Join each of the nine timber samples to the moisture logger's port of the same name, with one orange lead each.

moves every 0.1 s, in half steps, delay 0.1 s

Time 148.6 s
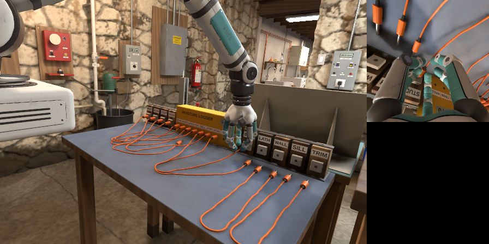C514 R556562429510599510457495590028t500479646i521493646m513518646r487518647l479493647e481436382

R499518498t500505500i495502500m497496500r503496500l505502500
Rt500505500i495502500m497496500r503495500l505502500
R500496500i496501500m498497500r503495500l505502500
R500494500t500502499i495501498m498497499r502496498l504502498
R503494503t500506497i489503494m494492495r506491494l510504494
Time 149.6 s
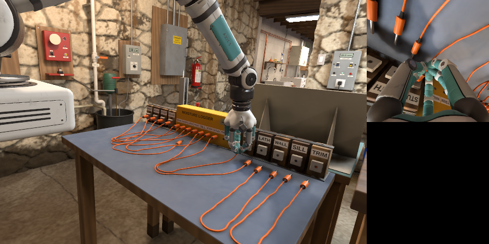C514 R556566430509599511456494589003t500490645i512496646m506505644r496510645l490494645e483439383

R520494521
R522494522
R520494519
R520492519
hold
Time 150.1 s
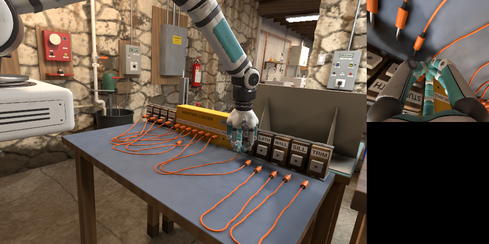C514 R559566432509599511456494589003t500490645i512495647m507504643r498510644l491494645e484442384

R518492519
hold
hold
R506494508t500506496i487506491m493496495r502492495l508506494
R497496497t500496499i499502496m500506500r495501499l497503498
R495498495t500484501i512498499m508517503r488511502l485498501
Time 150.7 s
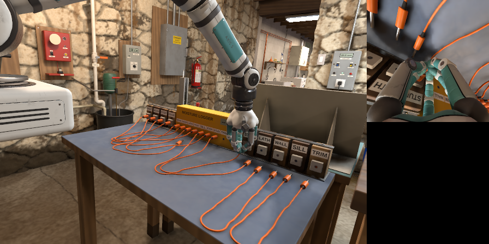C514 R559566432510599511456494589003t500490645i512494647m507503643r498510644l490494645e484442384

R494496492t500481502i516497500m511520504r486514502l482497502
R492490492i516496501m510518503r487512502l482497502
R492480490m506509501r489509502l485498502
R489472485i504499501r496503501l495499501
R487466476l500500501
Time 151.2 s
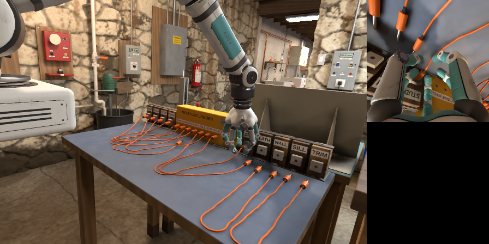C514 R557564430510599512455494589044t500470647i529490646m517524646r482525646l469490646e483438383

R497462460497504503500i499500500r501499500
R512462441492508508500
R534478426489510514500
R551494422487512513500
R548504435489510510500
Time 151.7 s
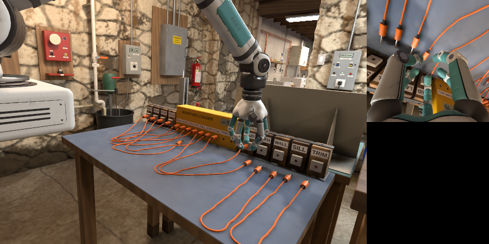C514 R561556416504600506461497592045t500470647i529490647m518525646r482524646l471491647e482433377

R533502456492506506500
R516500477495504503500
hold
hold
hold
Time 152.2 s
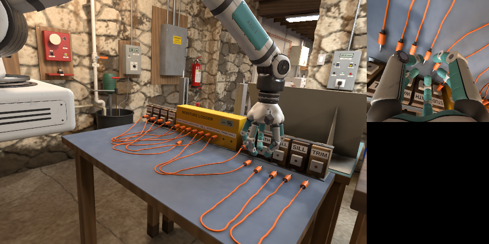C514 R567557408500600500466500594045t500470647i529490647m518525646r482524646l471491647e488439374

hold
hold
R498498501
hold
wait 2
R492510492
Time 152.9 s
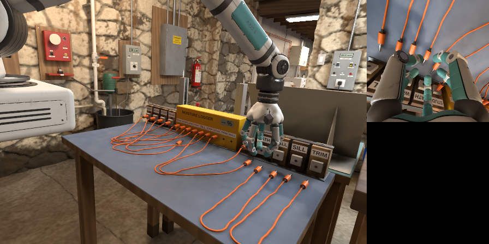C514 R567557408500600500466500594045t500470647i529490647m518525646r482524646l471491647e488439374

R485526484
R479542477
R475552474
R480546479
R487536487500498500500
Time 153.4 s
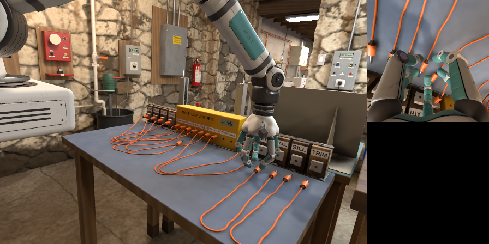C514 R563567404500600500466500594045t500470647i529490647m518525646r482524646l471491647e488440373

R491526494
R497520497
R500512500
R500508500t500502500i499501500m499499500r501499500l503501499
Rt500505500i495502500m497496500r503496500l506502500
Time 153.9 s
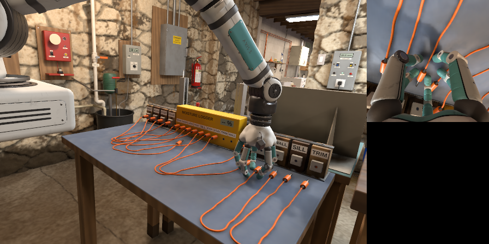C514 R562573403500600500465500594044t500470647i529490647m518525646r482524646l472491647e490443374

R496502499t500508500i492503500m495494500r505493500l509503500
Rt500510500i489503500m494492500r506492500l511503500
Rt500511500i489504500m493491500r507491500l511504500
Rt500508500i489504500m493490500r507490500l499500500
Rt500504499i494502498m497496498r504493497l507504497
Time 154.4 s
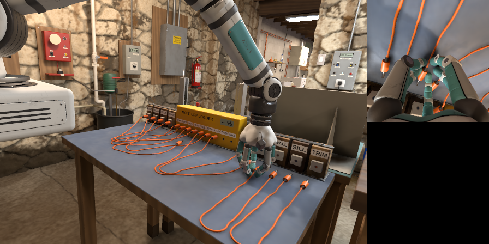C514 R562573403501600500465500594023t500483647i519494647m511516647r489518648l481492648e490443374

Rt500507496i490503494m494492494r507488493l514507493
Rt500507496i491503494m495493495r506488493l516508493
Rr504489495l514507494
Rm498497499
hold
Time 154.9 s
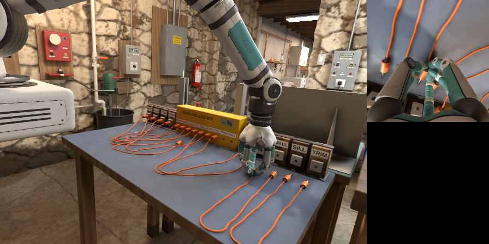C514 R562573403501600501465500594009t500488645i514497645m504507642r494516647l485492647e490443374

hold
R497486497t500503499
R494468501
R485448513
R468444530
R449458552502502499500
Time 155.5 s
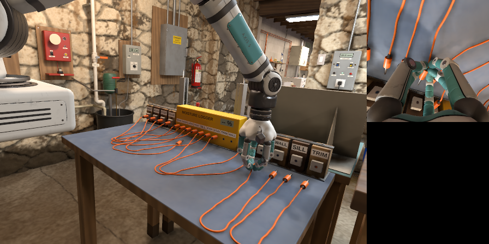C514 R561567404500600500465500594008t500489645i514497645m504506642r494516647l485492647e488439374

R432478570505502497500
R424490581505500495500
R423494583505500495500
R435500575507502496500
R453506567507502496500
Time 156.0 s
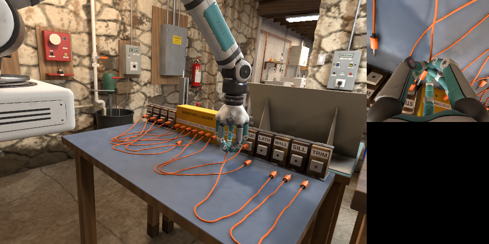C514 R544561422504600504466498594008t500489645i514497645m504506642r494516647l485492647e477430381

R481514553505502497500
R503518538504500499500
R511516521502500499500
R509508512502500499500
R505502505
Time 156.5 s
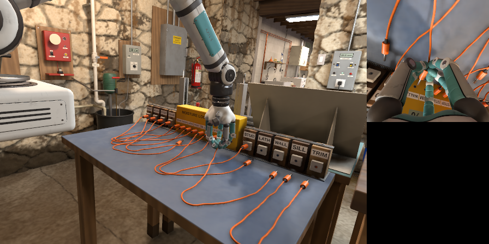C514 R539565435507600507467495594008t500489645i514497645m504506642r494516647l485492647e475432387

hold
hold
R500498498
hold
R505496503497502503500
R514494511489504510500
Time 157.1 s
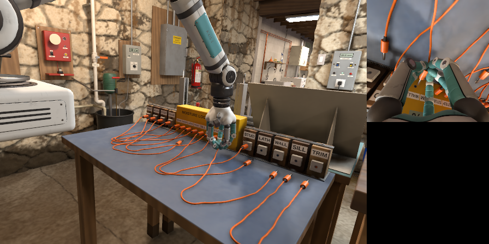C514 R540566436507599508467495594008t500489645i514497645m504506642r495516647l485492647e476433387

R517494516487504511500
R513498513
R510498511498500501500
R508494508
R510492511503500497500
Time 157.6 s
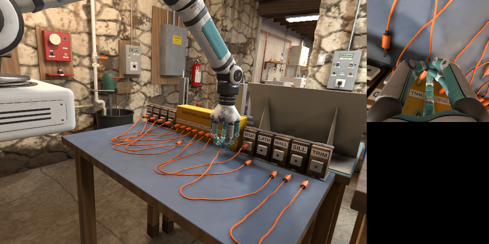C514 R544565440501600501469499595008t500489645i514497645m504506642r495516647l485492647e479440390

R508494508508500494500
R507494506511500490500
R507494504513500487500
R507494506513500489500
hold
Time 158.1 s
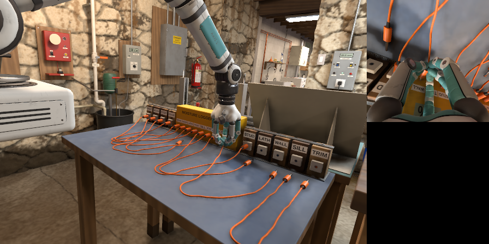C514 R546564442508599508468494595007t500489645i514496646m505506642r495516646l486492647e478438390

Rr501489495
Rt500502499i493502497m500501501r500491496l507506496
hold
Rt500501499i494501497m501502501r501493497l506506496
R499498498t500496501i499500499m504506503r498497499l501504498
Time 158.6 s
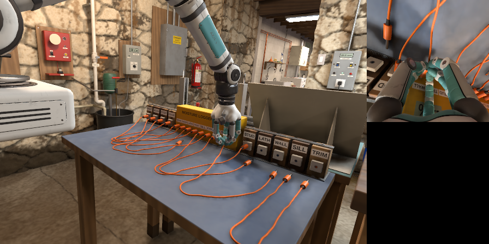C514 R546564443509599510469493595006t500490645i514496646m505505642r495515646l487492647e477437389

R499490498t500490502i504498500m507511504r494502500l494502500
R499480498t500489502i506497500m508512504r493504500l493501500
R496478493503494497500i506497500m505508502r493504500l492500500
R491486488507488489500i504498501r494503501l496499500
R487498485510484484500r496501501
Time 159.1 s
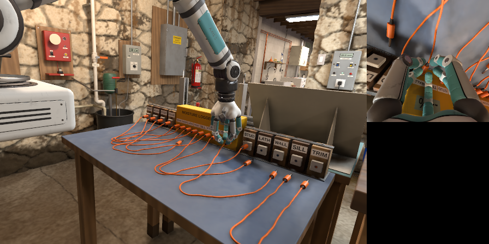C514 R546561442511599512466492594026t500479646i520494646m512517646r489518646l480494646e476434388

R485512484512482484500r499500500
R489522487509486490500t500503500i497501500m498497500r502498500l503501500
R496528493t500507500i495502500m496495500r504495500l506502500
R499524496t500505500i495502500m497496500r505492500l509503500
R500512498t500505500i495502500m497496500r503496500l504501500
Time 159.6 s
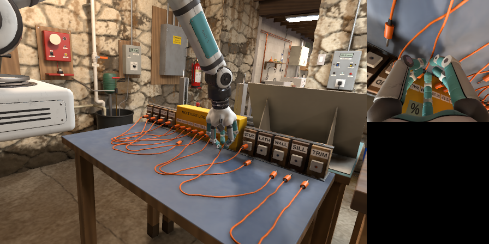C514 R544566440518596520455490589021t500482647i518494647m511515647r489516647l482494647e475431386

Rt500505500i495502500m497496500r502496500l501500500
R500498500t500501500i497501499m499498499r501497499l503501499
R501496502t500505497i492503495m495494496r505492496l509503496
R505494505t500508495i486505492m492490493r508487492l515506492
R508494508t500510495i484505491m491488492r509485491l516507491
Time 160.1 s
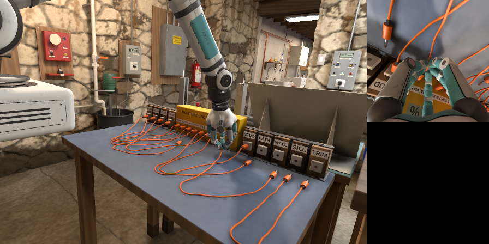C514 R544566440518596520455490589009t500488645i513496646m507509645r493512646l488495646e475432386

R510496509
R514496511m494494495
R515496516
R516496518t500508495
R518496519
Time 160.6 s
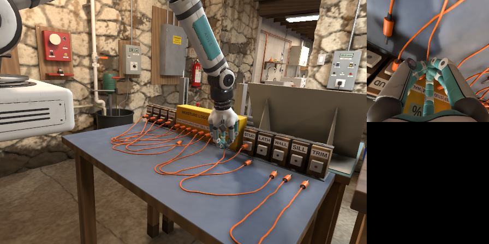C514 R546566442518596520455490589003t500489645i512495646m505503643r498511645l491495645e476433387

R516496518
R516494518
R518494519t500509495
hold
hold
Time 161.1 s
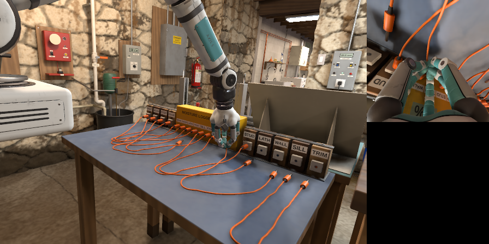C514 R548566443517597519455490589004t500488646i513493647m507502642r500510644l493495644e477436388

R507496506r501488494
R499498496t500503497i492505494m498502499r497494497l503504497
R496500493t500491500i506500498m506513503r489505501l490499501
R493498494t500483501i515497500m511520504r486513502l481496502
R492490492t500482502i516496501m512522505r486514502l480496502
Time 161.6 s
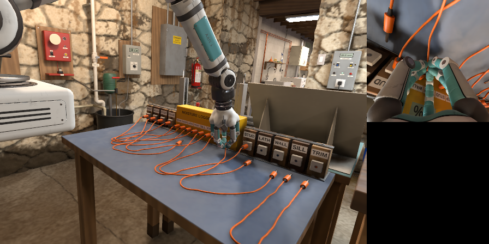C514 R547566443518596520455490589012t500484645i515495645m509507643r496513644l488494645e477434388

R492482490t500489501i514496502m507514503r486513502l481496502
R488472483t500496500i506498501m503506501r491506501l491498501
R486466474r497501500l498499500
R497460458i499500500r500498500l502501500
R514462440495498503500r502498500
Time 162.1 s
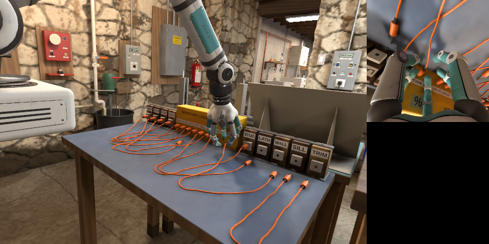C514 R544560438519596520455490589046t500470646i529490647m518524647r481526646l469490647e474429385

R544474426490498508500
R573488416487500511500l501500500
R590500412486500515500
R592502413484498515500
R589504416484498515500
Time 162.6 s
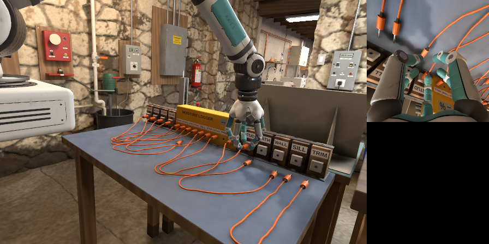C514 R560556418509599511455494589044t500470646i528491647m518524647r483524646l471491647e480430376

R582502423485500513500
R561502440488500509500
R540500460493498504500
R519498482496500501500
hold
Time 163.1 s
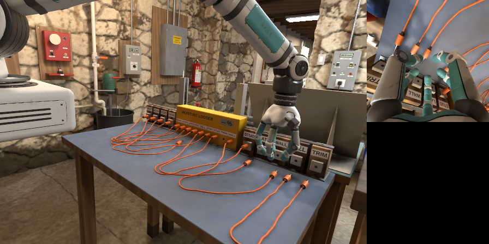C514 R577557401500600501454499589044t500470646i528491647m518524647r483524646l471491647e492445371

hold
hold
R492512492500502500500
R485526484500504500500
R477542476500508500500
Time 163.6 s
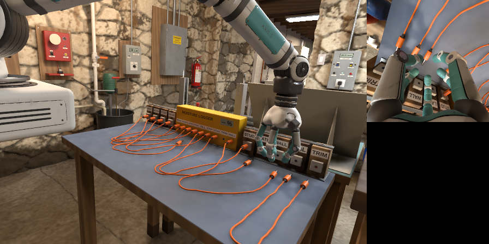C514 R576559400500600500455500589044t500470646i528491647m518524647r483524646l471491647e493446371

R474550471500512500500
R477546476500512500500
R485536484500510498500
R493526494
R497520497500502500500
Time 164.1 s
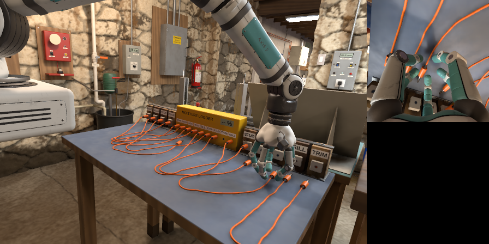C514 R572571395500600500464500593044t500470646i528491647m518524647r483524646l471491647e494447369

R498512500
R498508500t500501500i498501500m499499500r501499500l502500500
Rt500504500i495502500m497496500r503496500l505502500
Rt500508500i491503500m495493500r505493500l508503500
Rt500510500i489504500m494491500r506491500l510503500
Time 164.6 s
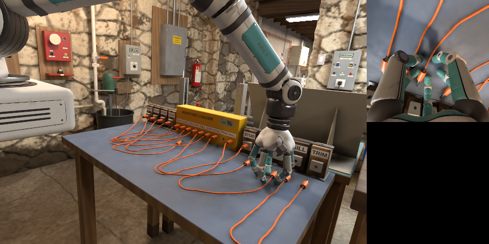C514 R572573395500600500464500593039t500472646i526491647m516523647r484522647l474492647e494449370

Rt500511500i488504500m493490500r507491500l511504500
Rt500511501i492503500m493491500r506490500l499500500
Rt500504500i494502499m497495500r503493499l497500499
Rt500504500i495501499m497496499r503492498
Rt500504498i493502497m497495497r504492496l511506497
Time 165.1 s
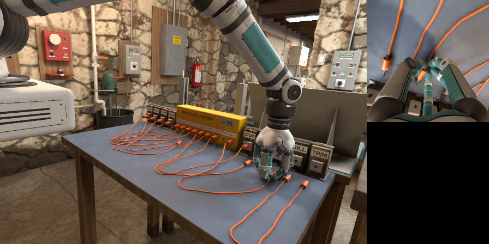C514 R572573395501600500464500593015t500485647i515496647m508511647r491515648l477491647e494448370

Rt500507496i489503494m494492494r506489493l516507494
Rt500507496l516507494
hold
hold
R496488499
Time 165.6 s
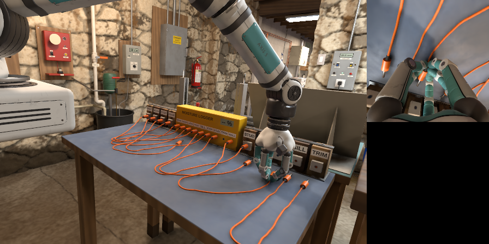C514 R572573395501600500464500593007t500488646i512497646m504505643r495515646l483492646e494448370

R496472499m499498499
R492452506502502499500
R488446518
R489462528505502497500
R494484536505504495500r502489495
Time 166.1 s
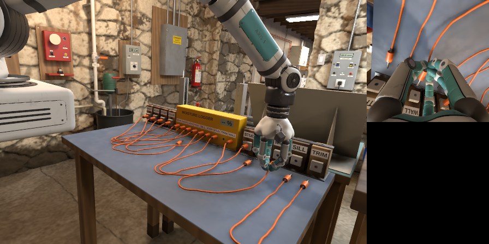C514 R570564398501600501465499594007t500488646i512497646m503505642r495515646l484492647e491443369

R505504532505504495500
R512514527505502497500
R512514517502502499500
R510506511
R503502505
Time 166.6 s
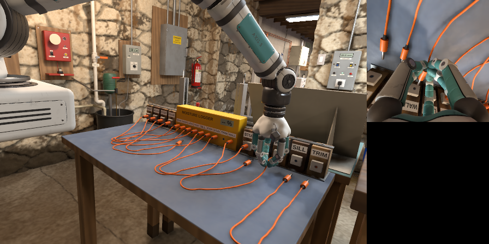C514 R573566405504600505467497595007t500488646i512497646m503505642r495515646l484492647e491444372

R500500502502500499500
hold
hold
hold
R503494503495502503500
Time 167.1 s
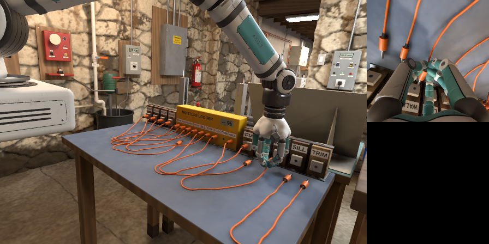C514 R573566405505600506467496594007t500488646i512497646m503505642r495515646l484492647e492445372

R508490508492504506500
R509490512490504508500
R510490511492504508500
R508494510495502505500
R508498510
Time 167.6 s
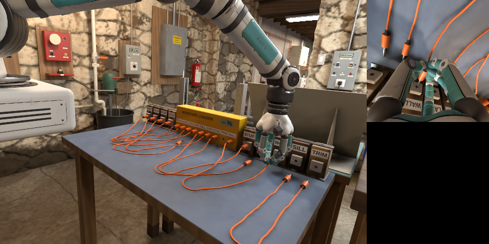C514 R575564408499600499471501596007t500488646i512497646m503505642r495515646l484492647e493451375

R508500510
R510496511
R508496510
R508496510
R508496510
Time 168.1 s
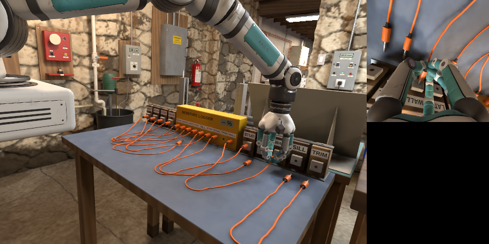C514 R578565411498600498470501596007t500488646i512497646m503505642r495515646l484492646e495455376

R508496510
hold
R503496503
R502496500
hold
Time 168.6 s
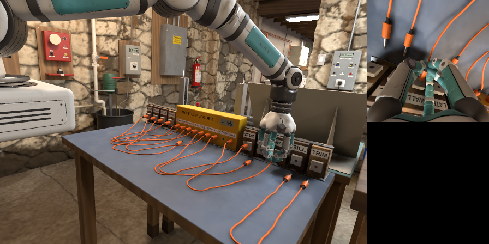C514 R579564412498600498470501596006t500488646i513497646m503504642r496515646l484491646e495458377

Rr503490495l509507495
R498496500t500501499i495501497m502502501r501493497l506505497
R497494497t500495500i502498499m506509503r496499499l500503499
R499484498t500491501i507497500m509513504r493503500l495502500
R497476497502498499500t500491501i508496500r493504500l495502500
R494476490508490492500r492502501l496502500
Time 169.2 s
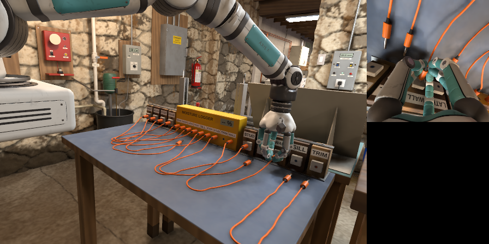C514 R579564412499600498470501596015t500483646i515496646m508510644r493516646l482492647e495457377

R489488485514482485500t500498500r496501501l498500500
R486500482516480483500
R487514485514482485500t500502500i499500500m500499500r501499500l502500500
R492524490508488492500t500506500i495502500m497496500r503496500l505501500
R497526495t500505500i492503500m495494500r504495500l508502500
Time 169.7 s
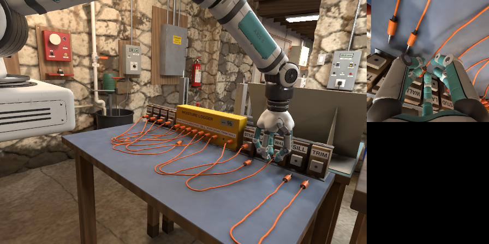C514 R577562409509599510457495590028t500478647i521493646m513517646r487518647l479494646e491444373

R498518500t500505500i496502500m497497500l505502500
R500504500500500498500t500505500i495502500m497496500r503495500l505502500
Rt500501499i498500499m500499499r500498499l502501499
R500496500t500504498i492502497m496494497r503493497l507503497
R503494505t500507496i486504493m493490494r507488493l513504493
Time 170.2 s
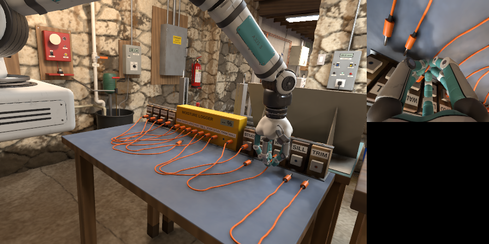C514 R577566409511599511455495589014t500486646i516495647m508512646r492514647l486495647e492445372

R504494507t500510495i483506490m491488492r509485491l516506490
R508496510
R511496513
R513494515m494494495l512506492
R517494516
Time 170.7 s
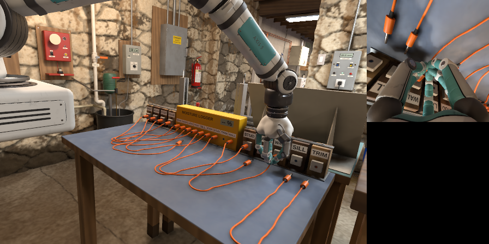C514 R578566410510599511455495589003t500490644i512496646m506504643r497511645l490495645e493447373

R518494519
R518494519
R516494518
R518492519
R518492519
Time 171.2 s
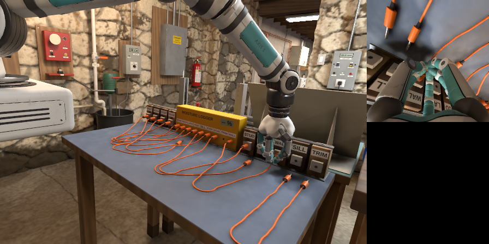C514 R580566413509599511455495589003t500490644i512495646m507503643r499510644l491494645e494451374

Rl511507493
hold
hold
R507494506t500505497i488506492m494498496r501492495l508506494
R497498497t500495500i499502497m501507501r495501499l497502499
R493498494t500485502i511498500m508517504r488511502l485498501
